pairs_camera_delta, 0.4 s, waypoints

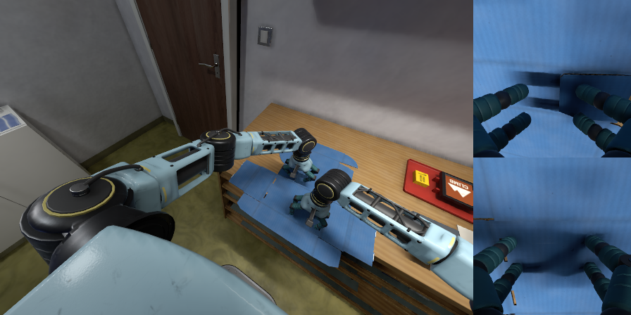R 258 216 591, 0 65 76, -83 -42 36, 77, tips 19 -48 131, 19 45 131, -19 48 131, -19 -45 131. L 279 81 705, 24 63 74, -80 -30 52, 47, tips 19 31 115, 19 -31 115, -19 -31 115, -19 32 115. Base. Camera 1425, 0 -65 -76

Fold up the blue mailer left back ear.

R: position x=+1 y=+9 z=+9 rotation rx=-0.7 ry=+0.1 rz=+0.0 grip=+1 thumb thumb_x=+0 thumb_y=+1 thumb_z=+1 index index_x=+0 index_y=-1 index_z=+0 middle middle_x=+0 middle_y=-6 middle_z=+1 ring ring_x=+0 ring_y=+4 ring_z=+2 | L: position x=-51 y=-28 z=-28 rotation rx=+0.6 ry=-5.3 rz=-3.5 grip=+1 thumb thumb_x=+0 thumb_y=+1 thumb_z=+0 index index_x=+0 index_y=+0 index_z=+0 middle middle_x=+0 middle_y=+0 middle_z=+0 ring ring_x=+0 ring_y=+0 ring_z=+0 | base forward=-1 left=+0 turn_left=+0.1
